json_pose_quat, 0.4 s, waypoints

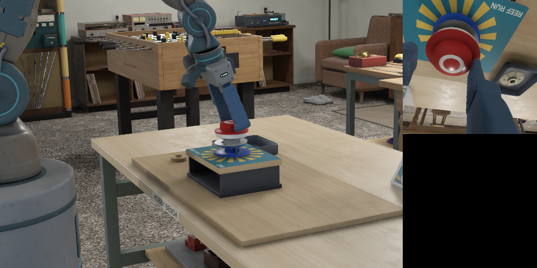R 536 13 156, 31 9 -95, 0 100 9, 69. Camera -70 -1352 460, 36 91 -22, 93 -37 -4
{"arm": {"position": [0.536, 0.013, 0.156], "rotation": [0.158, 0.006, 0.986, 0.045], "gripper": 0.069}}

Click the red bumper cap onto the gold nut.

{"arm": {"position": [0.529, 0.014, 0.197], "rotation": [0.158, 0.006, 0.986, 0.046]}}
